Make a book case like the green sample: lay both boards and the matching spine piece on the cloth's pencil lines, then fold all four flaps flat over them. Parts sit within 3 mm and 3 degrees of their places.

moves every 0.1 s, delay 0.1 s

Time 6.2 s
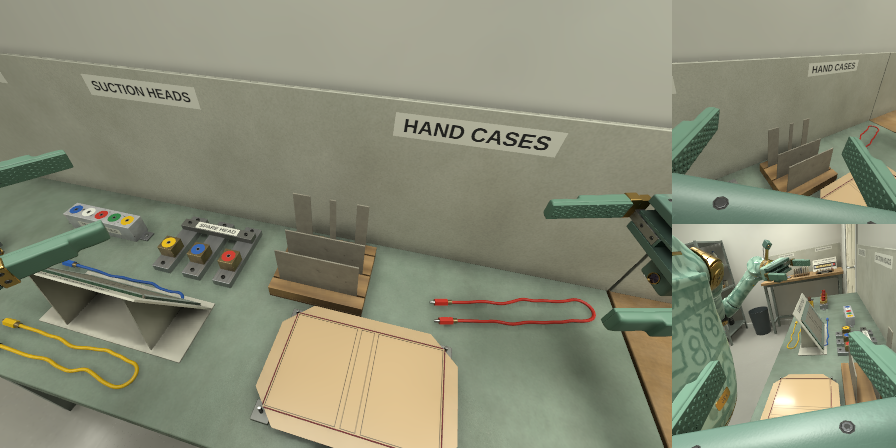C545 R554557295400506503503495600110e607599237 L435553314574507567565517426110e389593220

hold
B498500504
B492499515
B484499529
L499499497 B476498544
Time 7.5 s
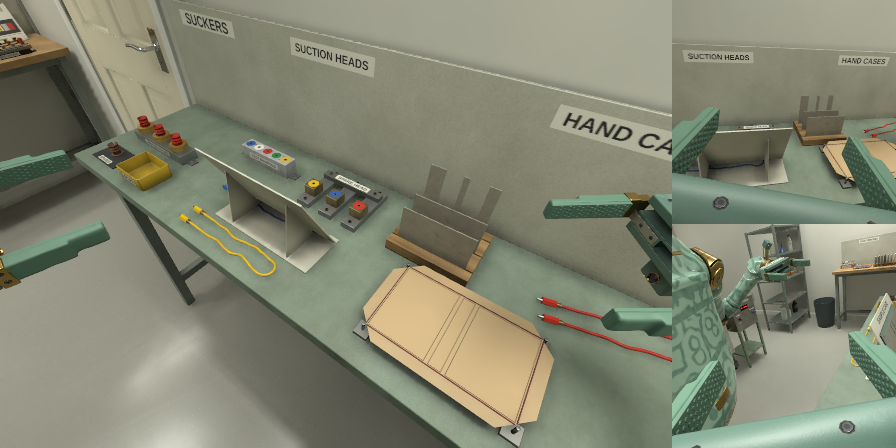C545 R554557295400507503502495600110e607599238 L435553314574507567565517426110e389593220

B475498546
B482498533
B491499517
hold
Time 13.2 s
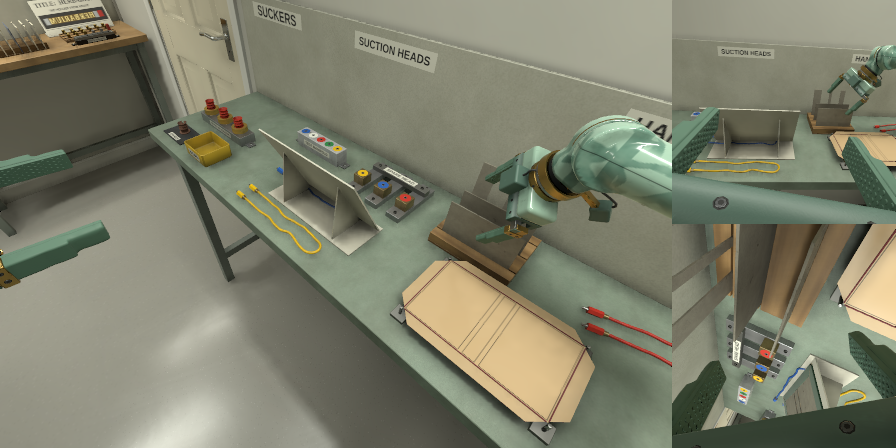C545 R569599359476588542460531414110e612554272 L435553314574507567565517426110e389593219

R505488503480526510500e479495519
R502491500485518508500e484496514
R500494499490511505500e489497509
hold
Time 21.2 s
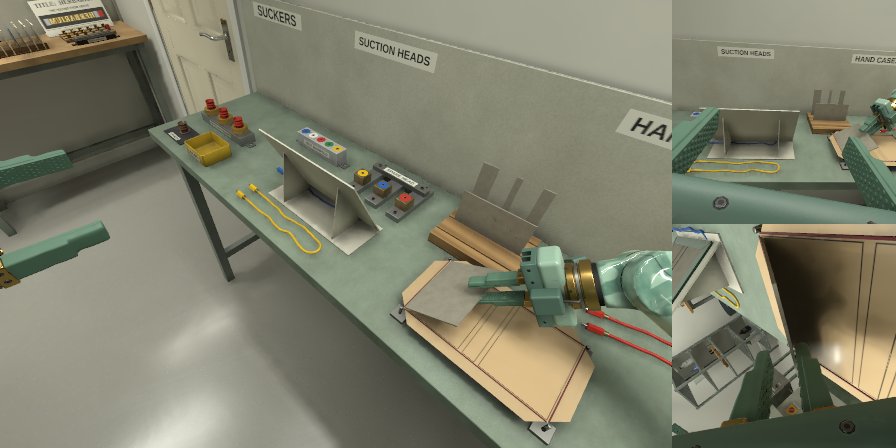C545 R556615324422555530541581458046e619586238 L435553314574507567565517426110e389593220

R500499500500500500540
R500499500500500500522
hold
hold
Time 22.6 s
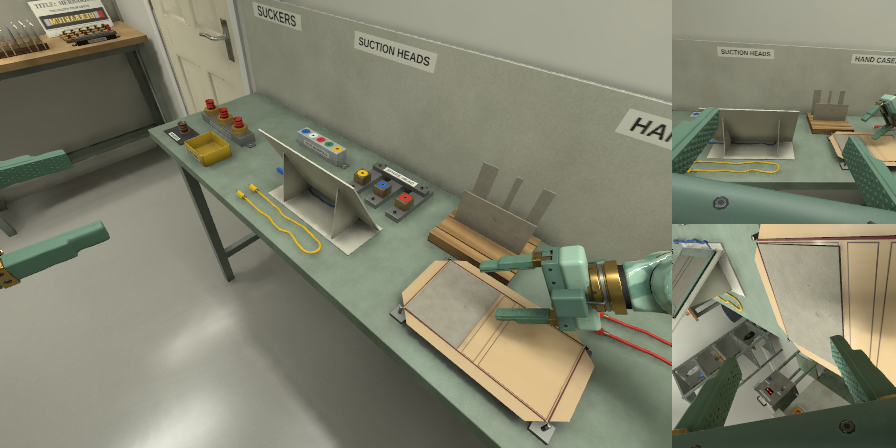C545 R562609323426558534537577449079e624580236 L435553314574507567565517426110e389593220

R507490519488517500500
R508491520488517500488
R508491520489517501500
R507492520489516501487
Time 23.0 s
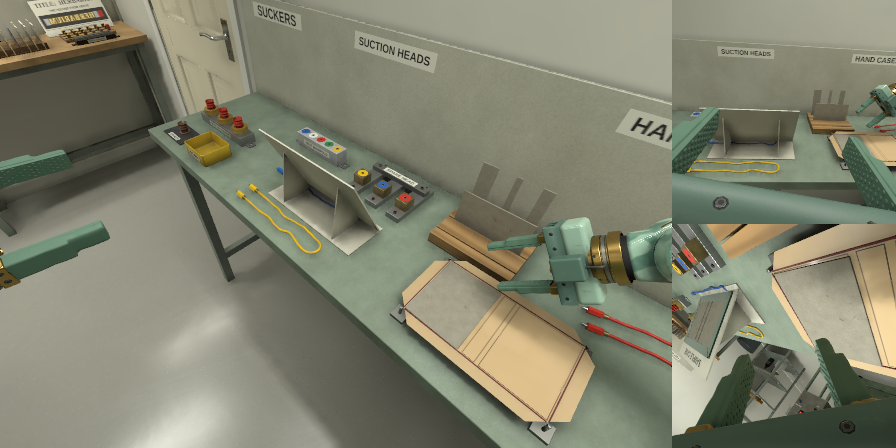C545 R565605331434564539522566429055e624576242 L435553314574507567565517426110e389593220

R508492519488516500500
R508492518488517500490
R508492518488517500500
R508493518488517500500
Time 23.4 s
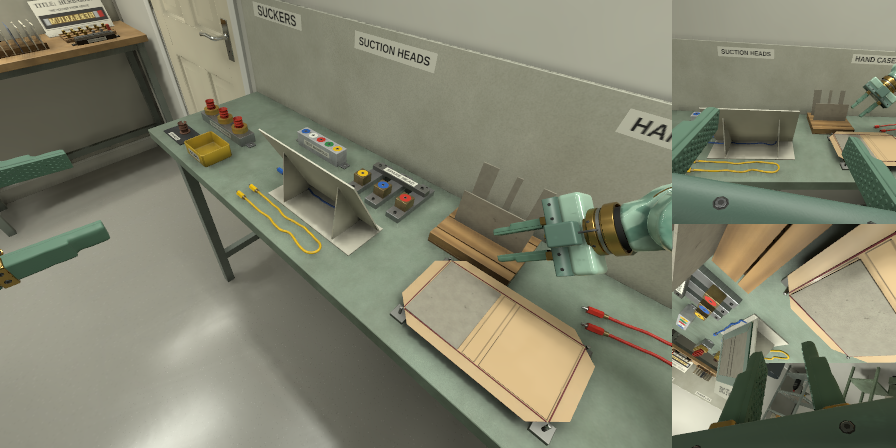C545 R568602339444571542504553415032e623572250 L435553314574507567565517426110e389593220

R508493519488517500500
R507494518489516500500
R508494518489516500500
R508495518488517500500
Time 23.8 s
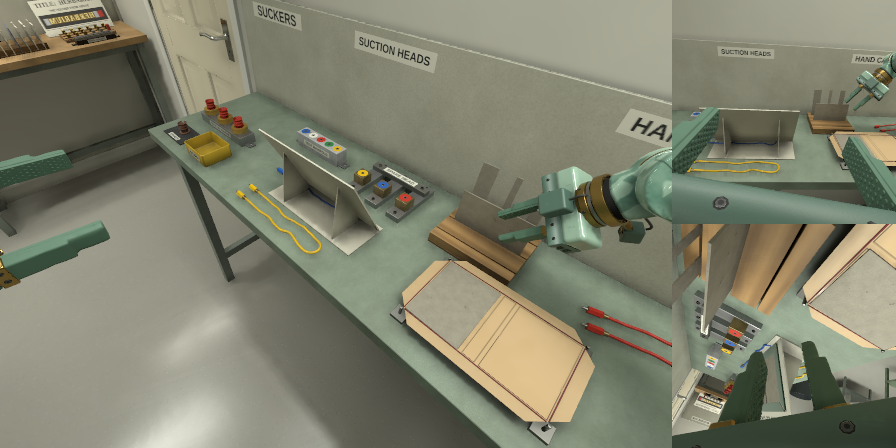C545 R571600347454578541483538409032e620567258 L435553314574507567565517426110e389593219

R508495518488517500500
R508495517488517500500
R508494517489517500500
R507494517489516500500
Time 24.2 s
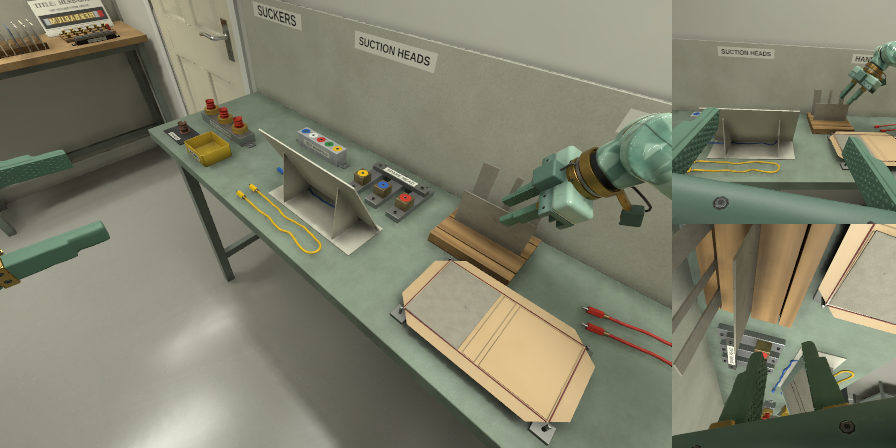C545 R574598355463585537461521411032e614561267 L435553314574507567565517426110e389593219

R507494517488516500500
R507495517488517500500
R507495516489516500500
R506495514490514500500
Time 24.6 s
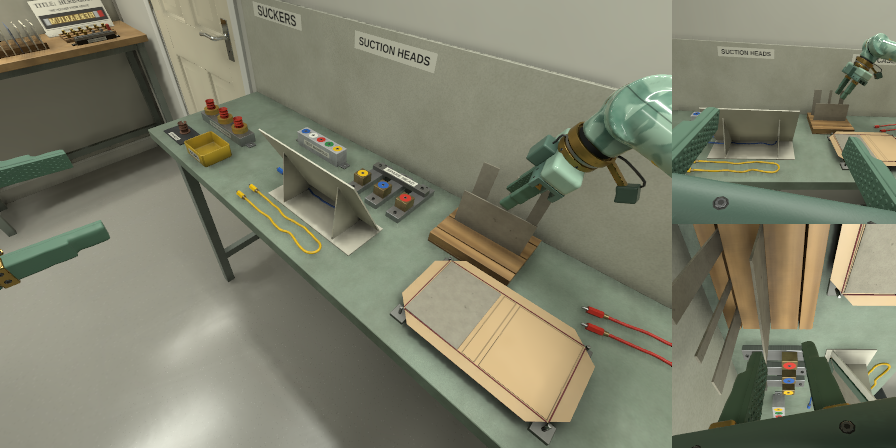C545 R577596362471591529441507420032e606555277 L435553314574507567565517426110e389593219

R505496511492511499500
R503497507495508499500
hold
hold
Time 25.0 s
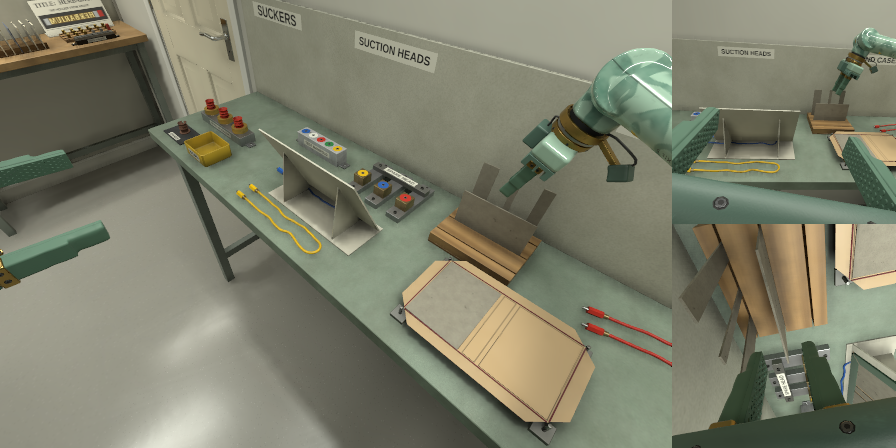C545 R579595366475594523430499429032e600550282 L435553314574507567565517426110e389593219

R501499500500500500500
R500499500
hold
R500502500
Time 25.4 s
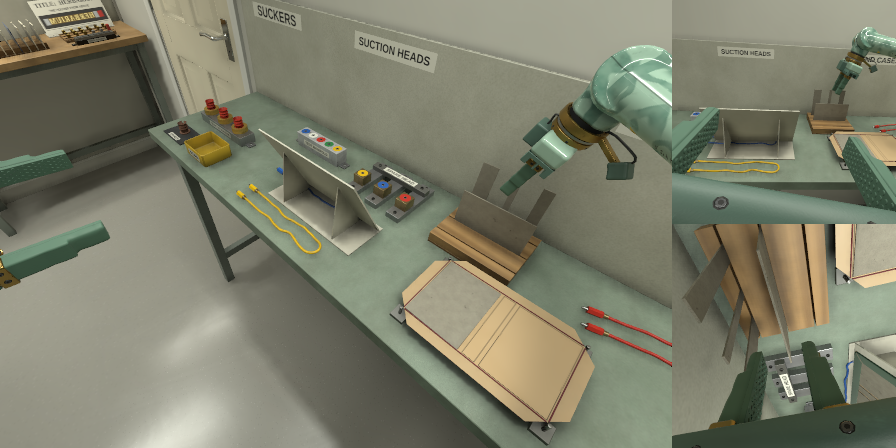C545 R579595366475594523430499429032e599550282 L435553314574507567565517426110e389593219

R500511500
R500521500
R499530500
R500533501
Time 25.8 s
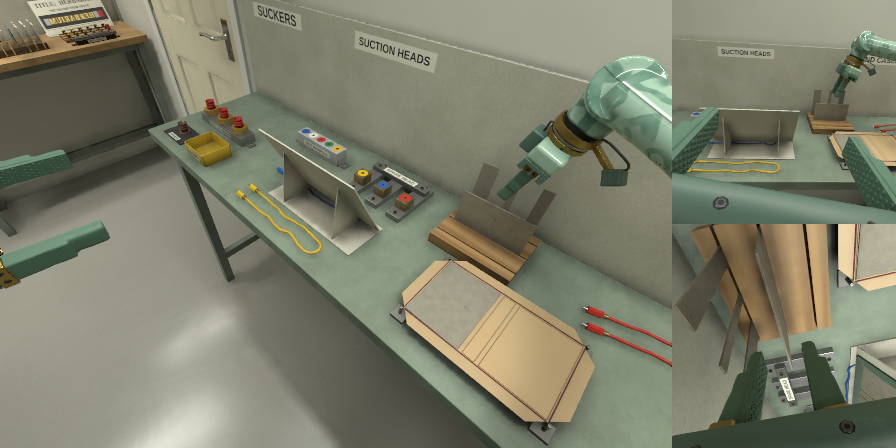C545 R579600367475594523430499429032e598554282 L435553314574507567565517426110e389593220

R500529500
R500520500501500500500
R500512500
R500506500
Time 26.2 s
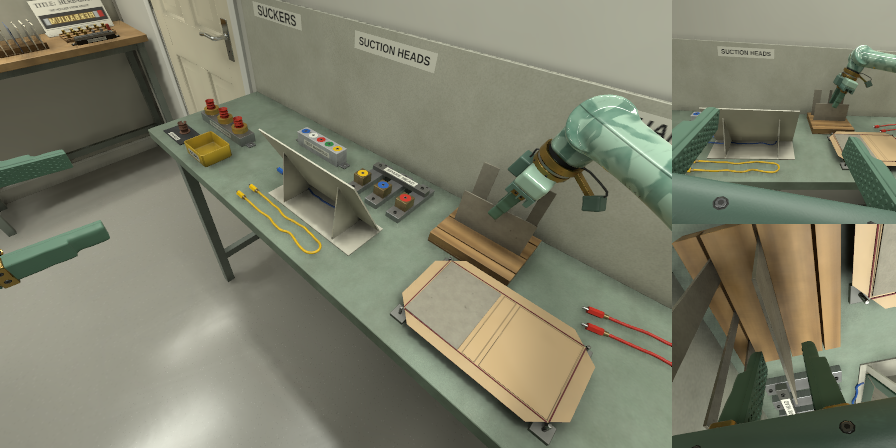C545 R579611367475594524430499429032e597559282 L435553314574507567565517426110e389593219

hold
hold
R500500499500500500468
hold
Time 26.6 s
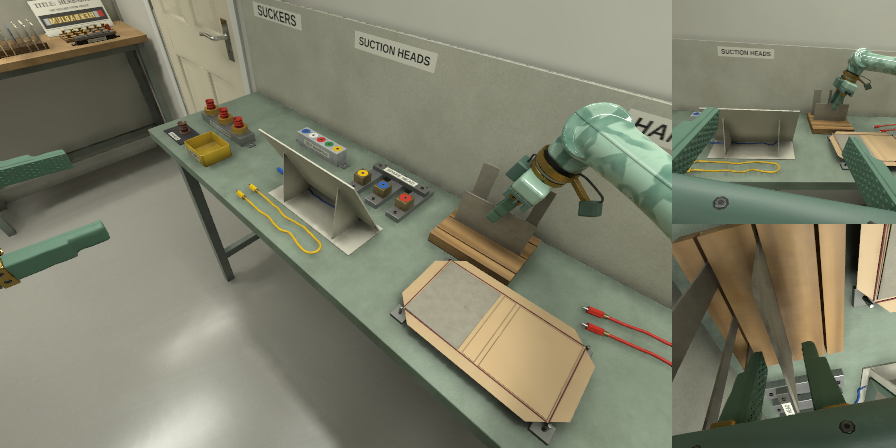C545 R579612367475594524430499429028e597559282 L435553314574507567565517426110e389593220

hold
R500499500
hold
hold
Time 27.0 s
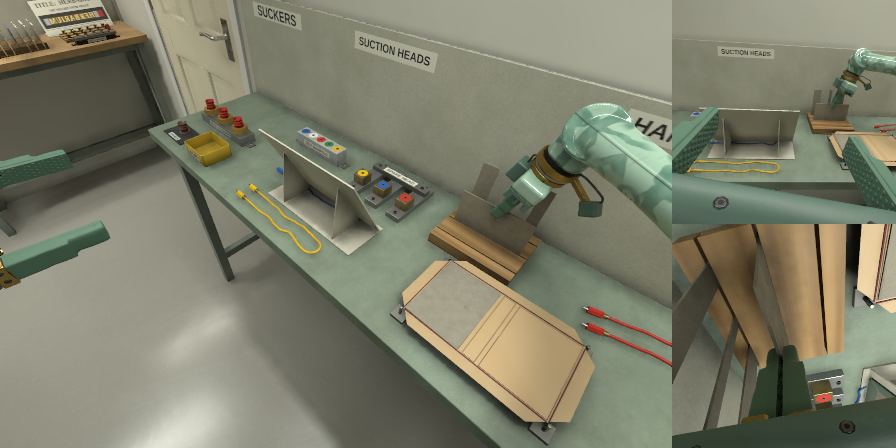C545 R579612367475594524430499429002e597559282 L435553314574507567565517426110e389593220

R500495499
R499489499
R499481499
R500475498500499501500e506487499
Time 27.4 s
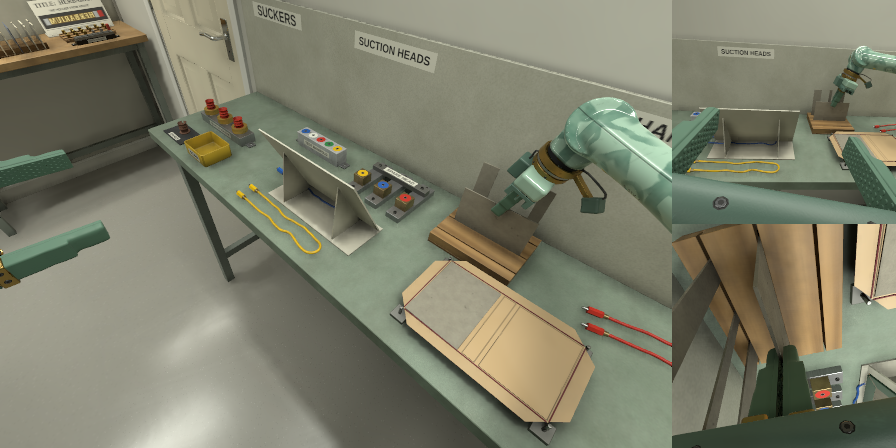C545 R579608367475594524430499429002e598557282 L435553314574507567565517426110e389593220

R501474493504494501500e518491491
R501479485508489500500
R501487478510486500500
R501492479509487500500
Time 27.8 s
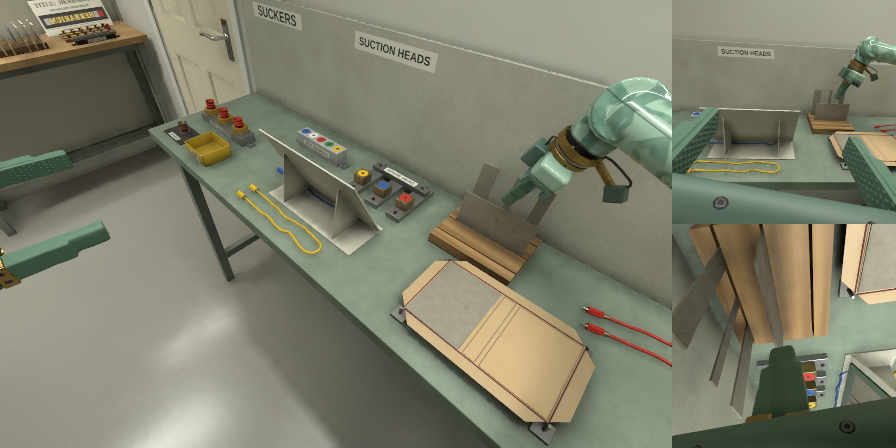C545 R579600362472591529439506421000e608556275 L435553314574507567565517426110e389593220

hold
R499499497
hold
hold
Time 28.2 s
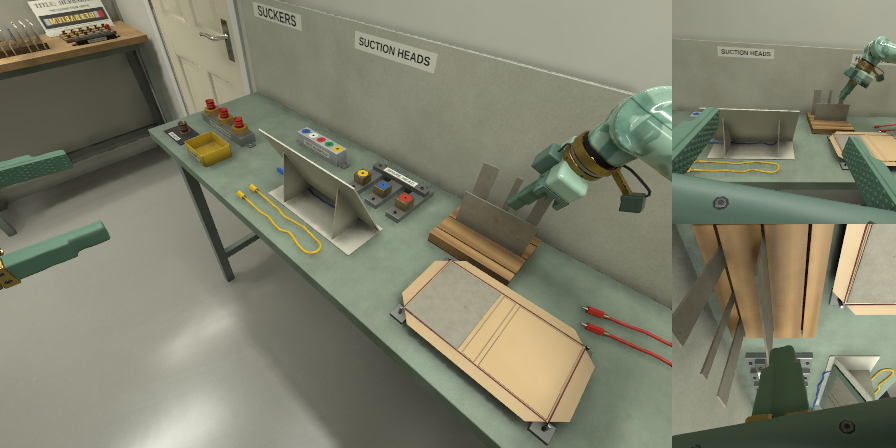C545 R579599359470590531444510418000e612558271 L435553314574507567565517426110e389593219

hold
R500502502499502500532
R500504505497504500500
R501507509495507500500
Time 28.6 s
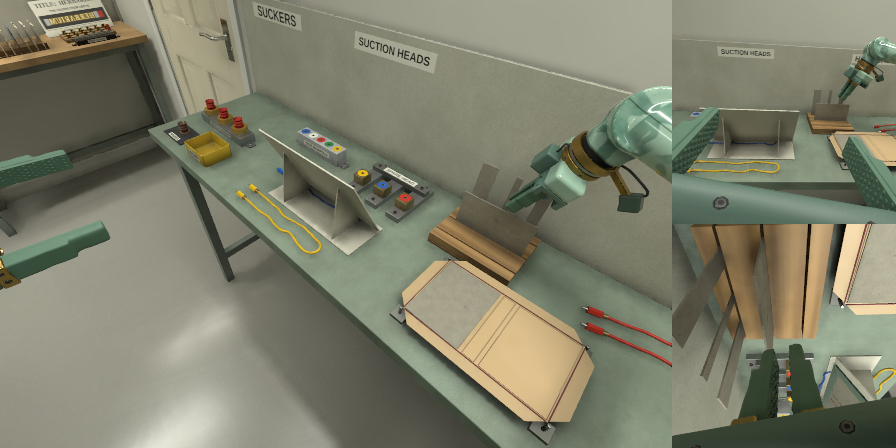C545 R579600360471591530442508419032e610558273 L435553314574507567565517426110e389593220

R501509511493509500500
R501510512493509500500
R501511511494509500500
R501514508495507500500
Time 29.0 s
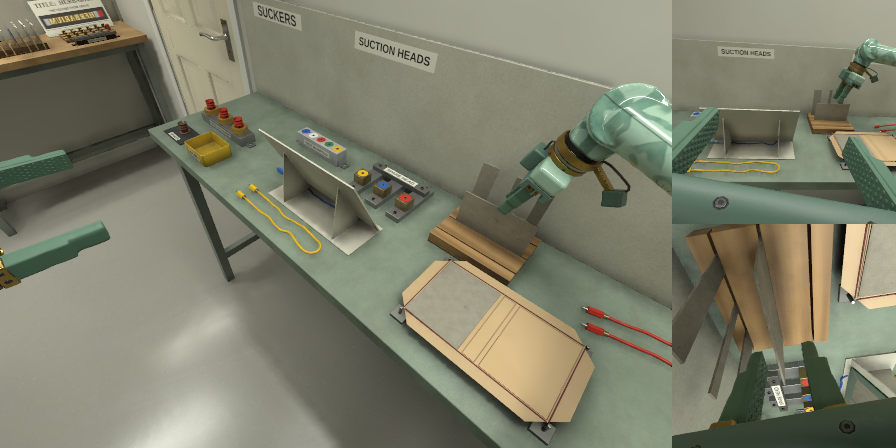C545 R580604365474593525432500426032e602556279 L435553314574507567565517426110e389593219

R501517505497504500500
R501516502
R501513500
R500508500
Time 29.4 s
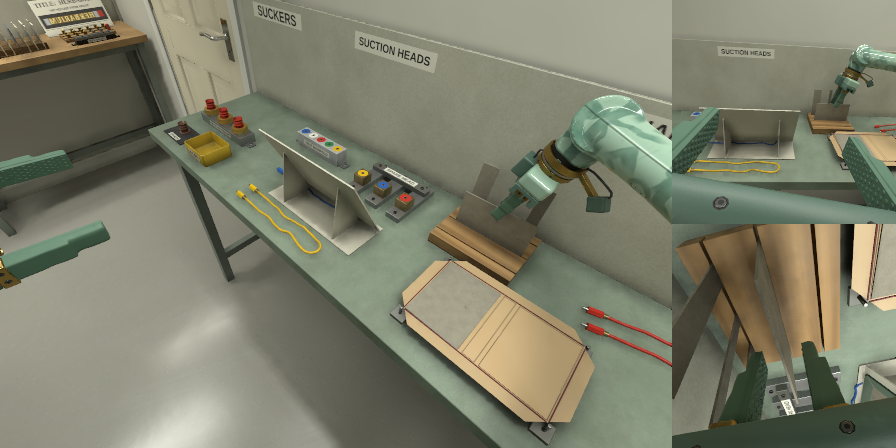C545 R580611366474594523430498429032e598558281 L435553314574507567565517426110e389593219

R500505500
R500502500
hold
hold
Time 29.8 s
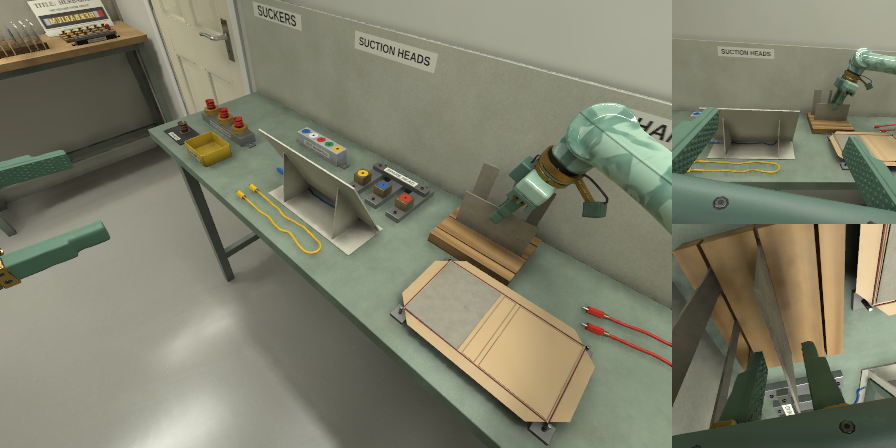C545 R580612366474594523430498429032e598559281 L435553314574507567565517426110e389593219

R500500499500500500468
hold
hold
hold
hold
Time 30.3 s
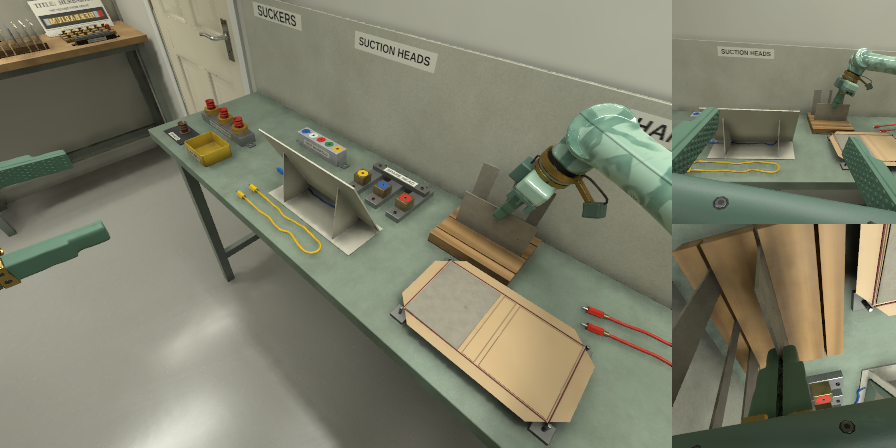C545 R580612366475594523430499429002e598559281 L435553314574507567565517426110e389593219

hold
R499495500
R499489499
R499480499
R500475498500499500500
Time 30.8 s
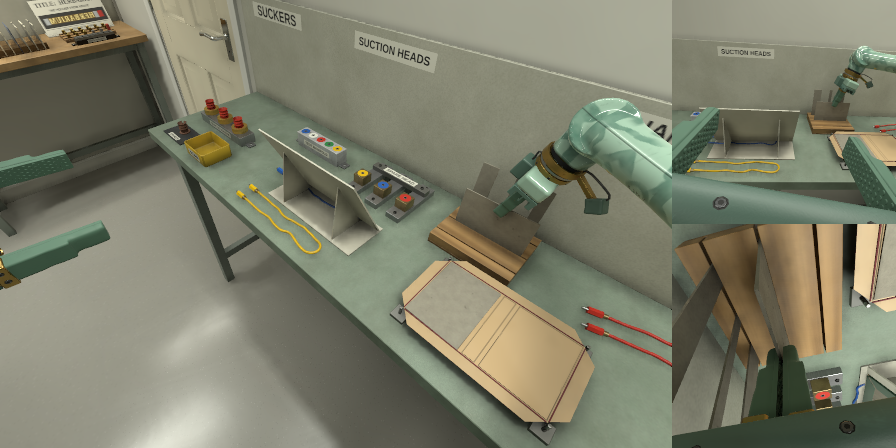C545 R580609366475594523430499429002e599557281 L435553314574507567565517426110e389593219

R500474492504495500500
R501478485508489500500
R501486478510486500500
R501491476510485501500
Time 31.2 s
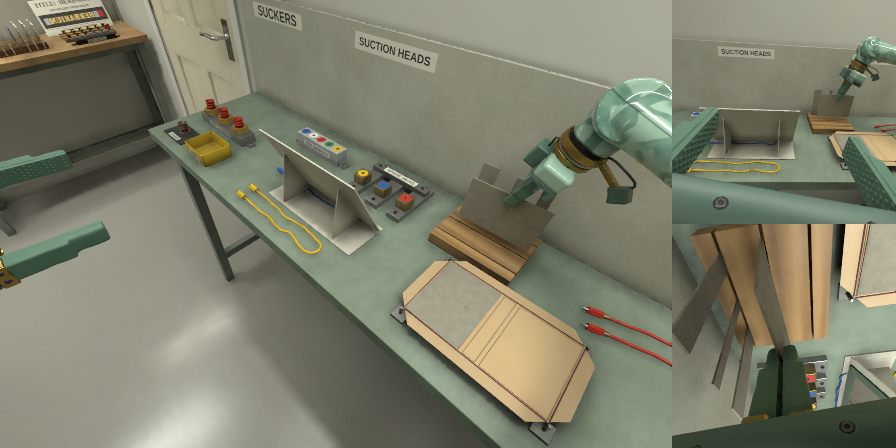C545 R580600361472592529439506421002e608557274 L435553314574507567565517426110e389593220

R501495475511484500500
R500496476511484500500
R500496475511484500500
R501495475511484500500
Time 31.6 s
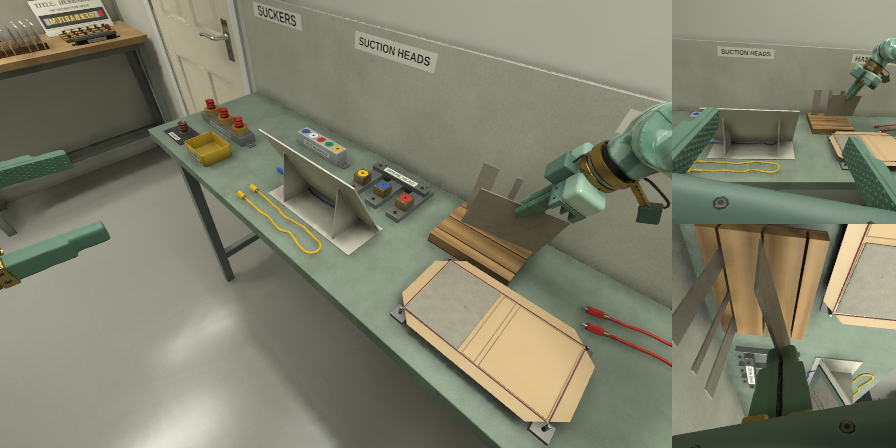C545 R580598351465586536458519411001e619561262 L435553314574507567565517426110e389593220

R501495475511484500500
R500496475511484500500
R500497474511484500500
R500499474511485500500
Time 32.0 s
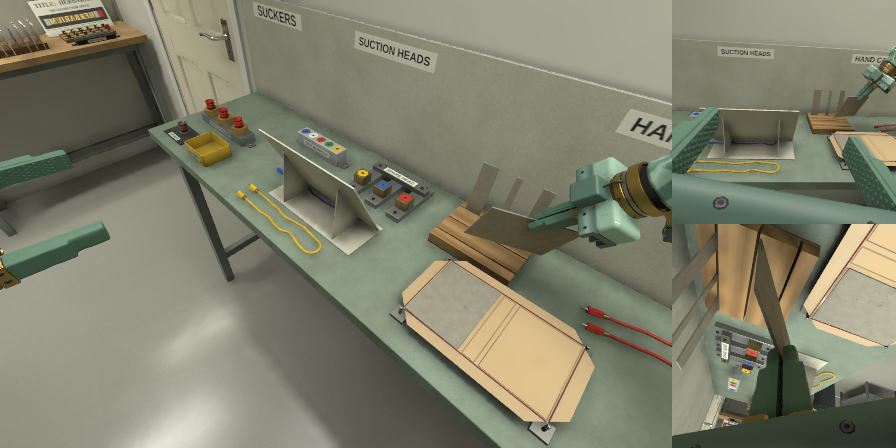C545 R581596340456580541479535409001e626564250 L435553314574507567565517426110e389593220

R500502475511485500500
R500505475511484501500
R500507475511484500500e510501471
R500508474511484500500
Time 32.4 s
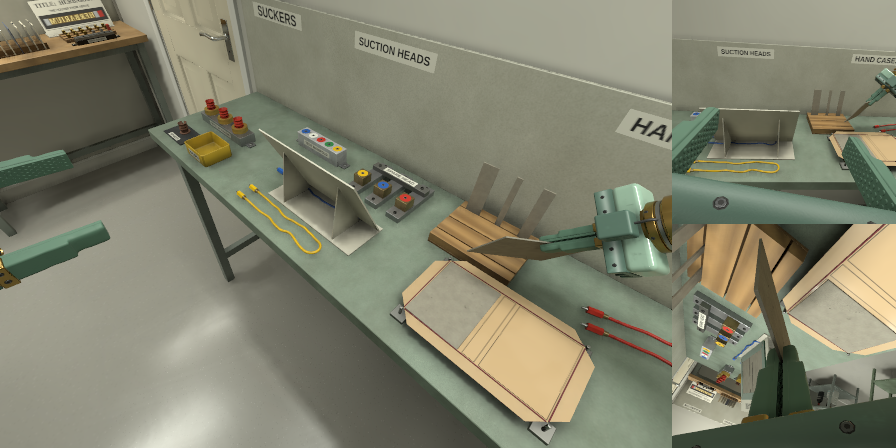C545 R581597330447573543498549413001e630566238 L435553314574507567565517426110e389593220

R500509473511484500500
R500509474511484500500
R500509474511484500500
R500508474511485500500
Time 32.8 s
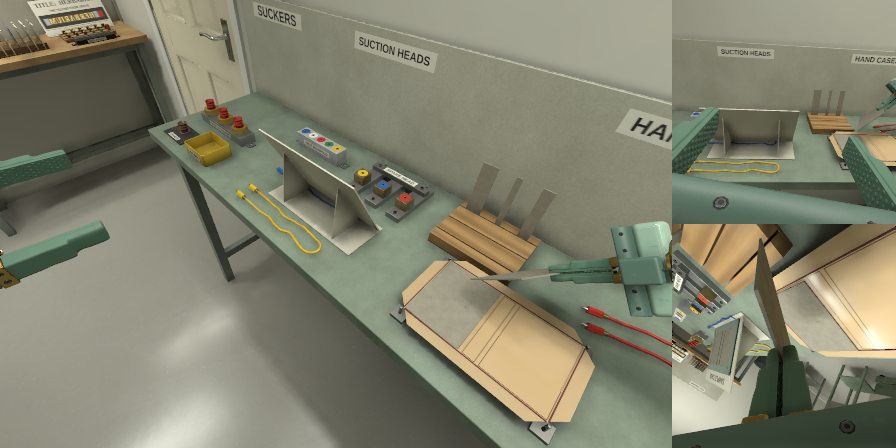C545 R581601319437566541516563424001e633566226 L435553314574507567565517426110e389593220

R500508473511484500500
R500509473511484500500
R501510473511484500500
R501510474511485499500
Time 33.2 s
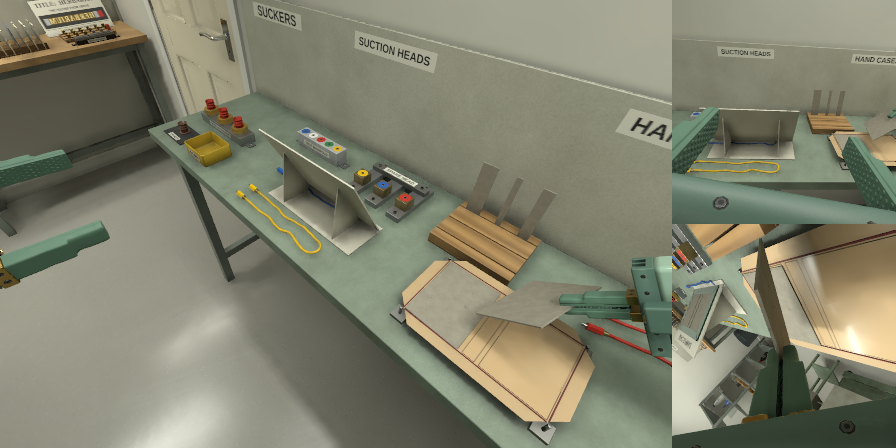C545 R581605308428560536531574440001e634565217 L435553314574507567565517426110e389593220

R500512476510486499500
R500515480509488500500
R500514486506491500500
R500511492504494500500
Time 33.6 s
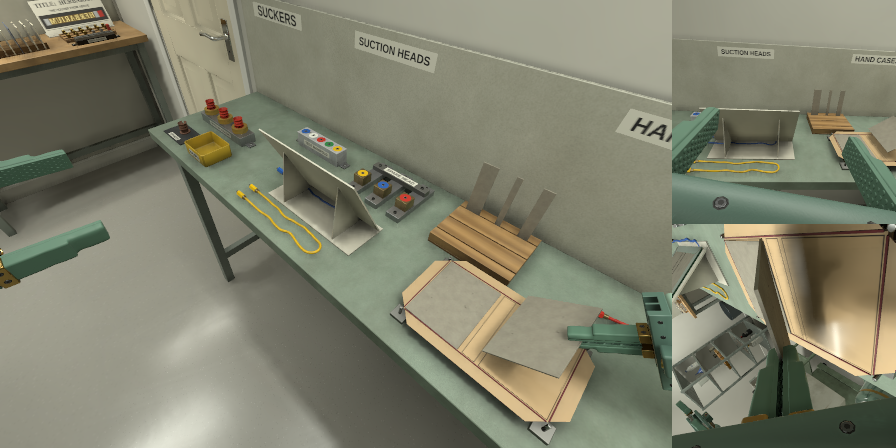C545 R581610299423556531540580456001e634566212 L435553314574507567565517426110e389593220

R499506497
hold
hold
hold
hold
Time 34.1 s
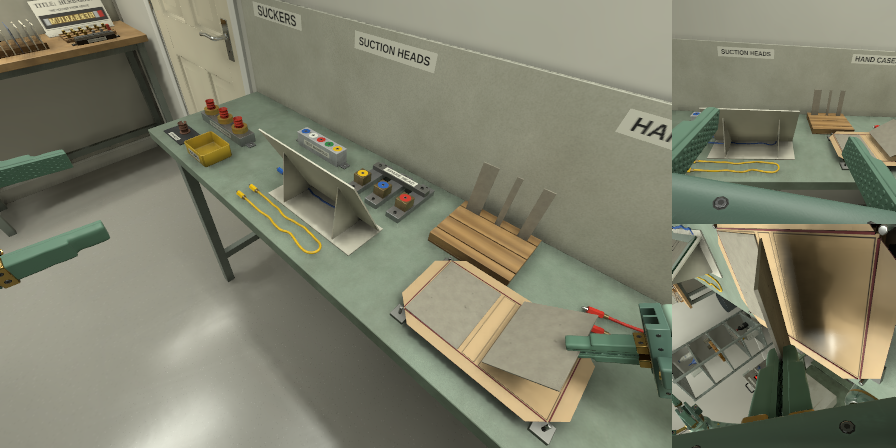C545 R581612299422555530541581458001e634567212 L435553314574507567565517426110e389593220

R500505500
R500511501499500501500
R500510500
R500506500
R500502500
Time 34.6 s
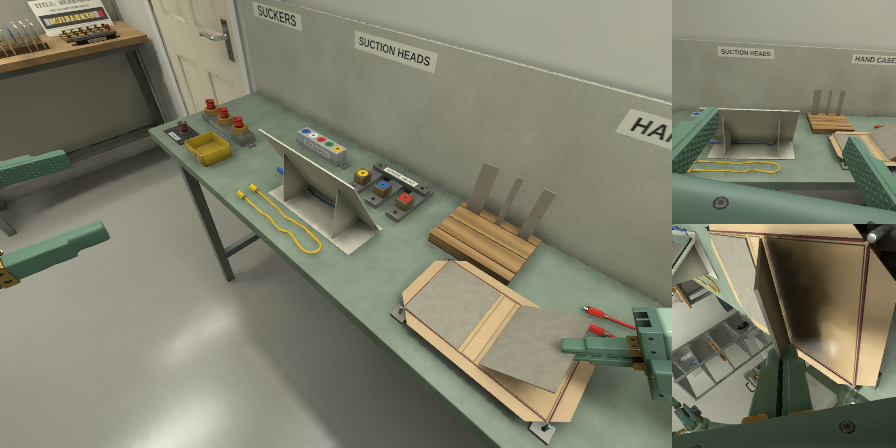C545 R581615299422555529541581458001e633569213 L435553314574507567565517426110e389593219

R500500500500500500540
R500500500500500500540
R500500500500500500540
R500500500500500500540
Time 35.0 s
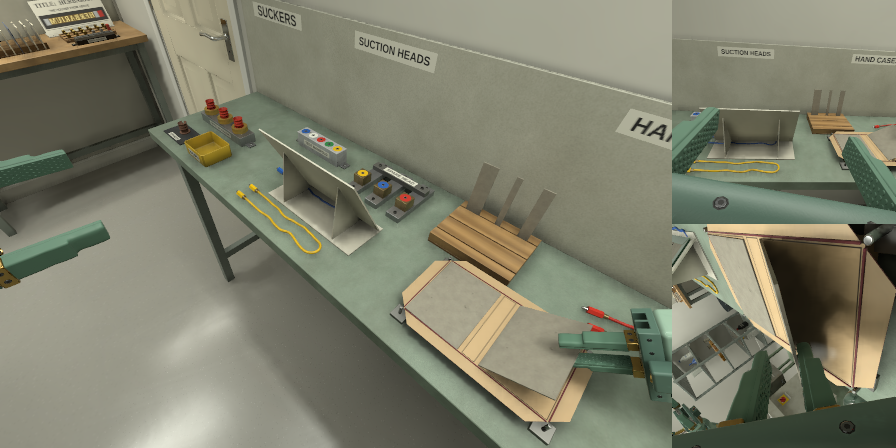C545 R581615299422555530541581458049e633569213 L435553314574507567565517426110e389593220

R500499500500500500540
R500499500500500500517
hold
hold
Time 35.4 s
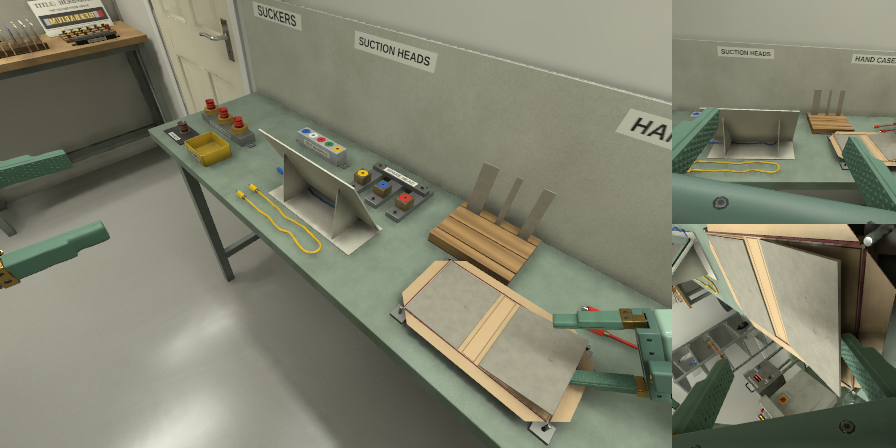C545 R581615299422555530541581458094e633569213 L435553314574507567565517426110e389593220

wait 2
R501500498
R503500496
R509499490
R514497487500500499496
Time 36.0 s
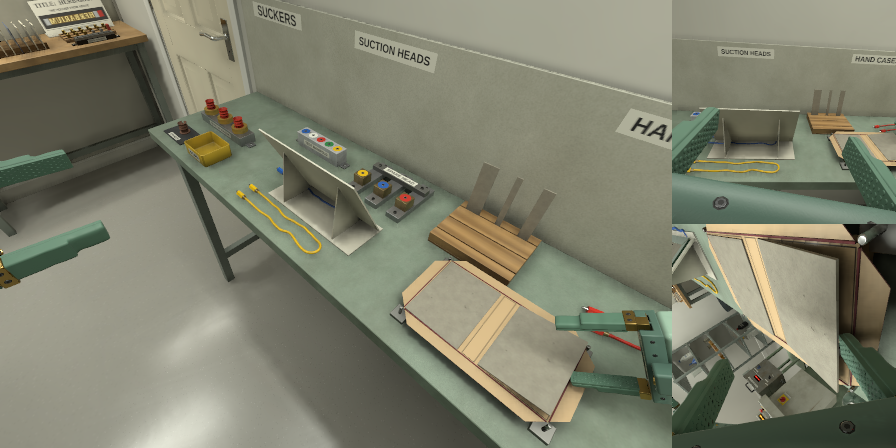C545 R583615297422555530541581458094e633568211 L435553314574507567565517426110e389593220

R511488498502503494500
R505480512503505488490
R501481522503507484500
R501488526503507483488
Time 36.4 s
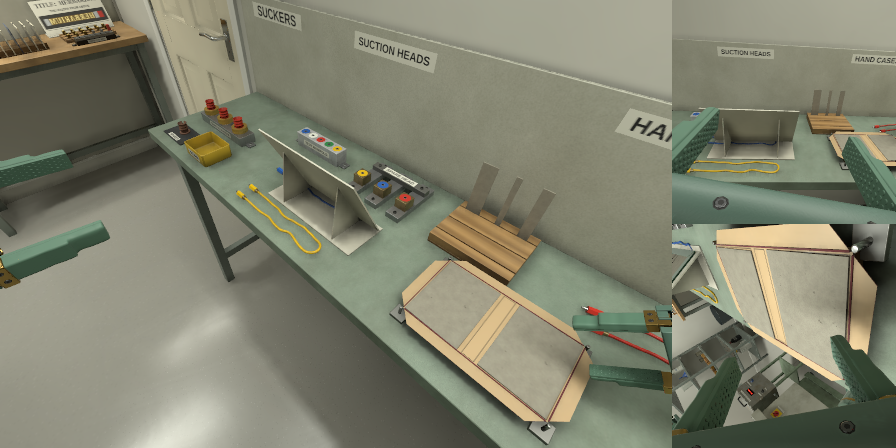C545 R586610300432564536550576457080e635561211 L435553314574507567565517426110e389593220

R501493528504508483500
R502494529505508482489
R502494528505508482500
R502494528504508481489
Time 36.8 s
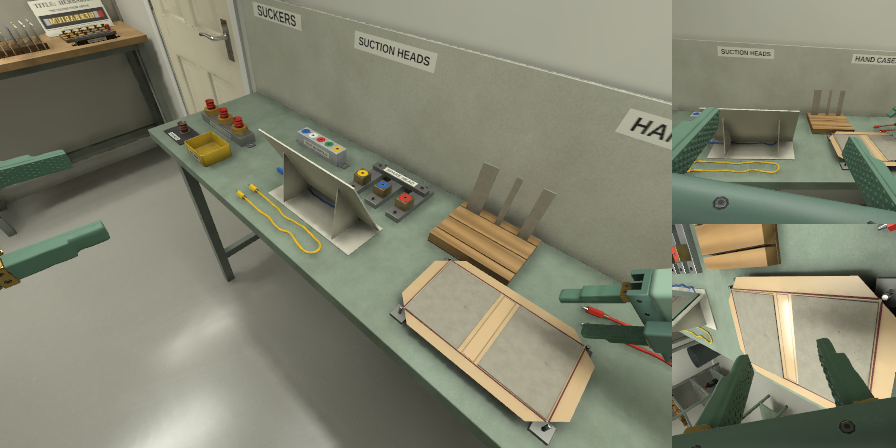C545 R586607312455576546563564456057e634565218 L435553314574507567565517426110e389593220

R503494528504509481500
R503493528504509482496
R503494528505508482500
R503495528505508481500
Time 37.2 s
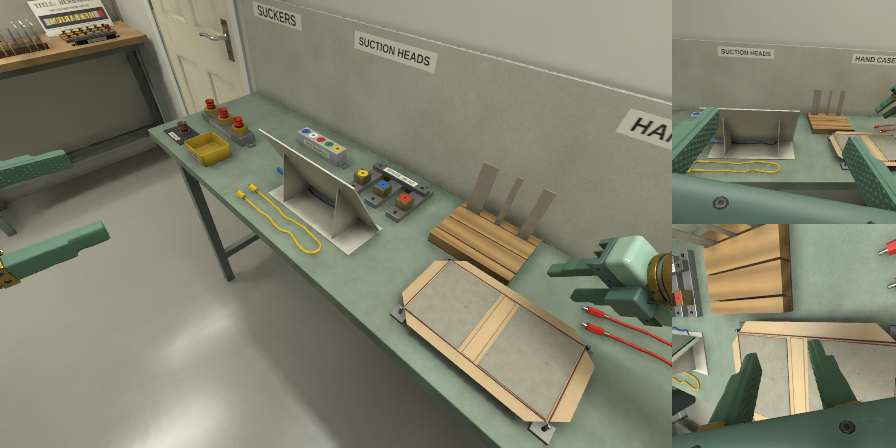C545 R587605324482582555572549451043e631570230 L435553314574507567565517426110e389593220

R502495527504509481500
R502495526504509482500
R503495526504508482500
R503496526504508481500
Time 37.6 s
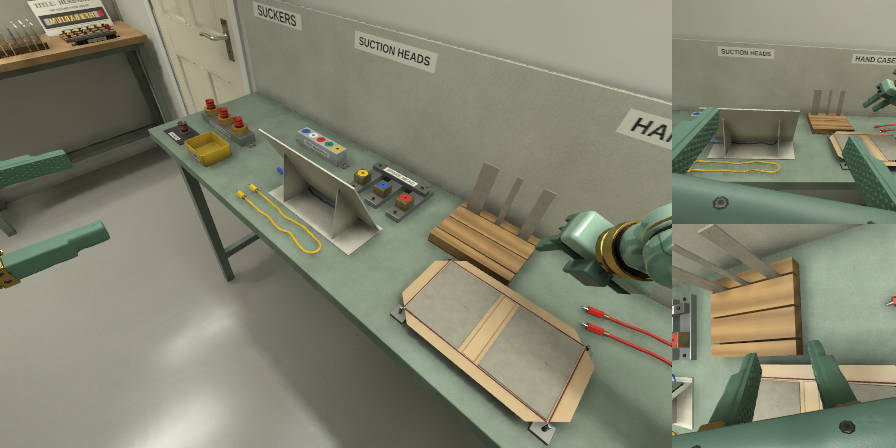C545 R588603335510579560577533445043e624575244 L435553314574507567565517426110e389593220

R502496526504508481500
R502495526504508482500
R502494526504508482500
R502495525504508481500
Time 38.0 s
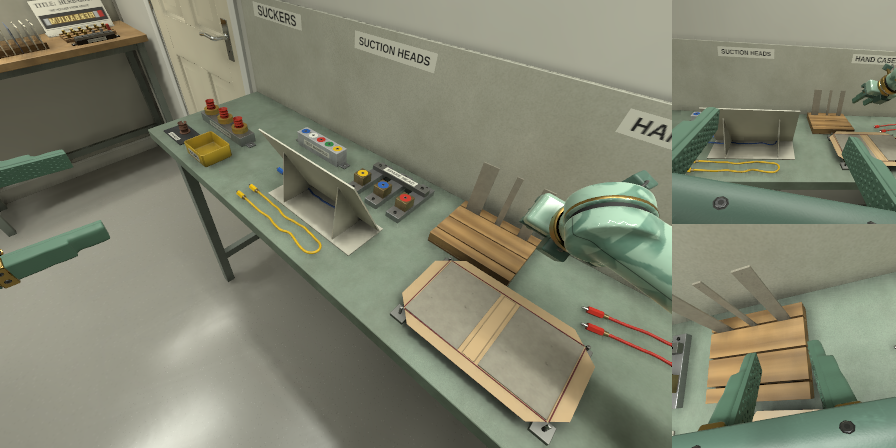C545 R589601347536569562577516438043e614578257 L435553314574507567565517426110e389593220

R502496524504508482500
R501495522503507484500
R501496516502505487500
R501498510502503491500
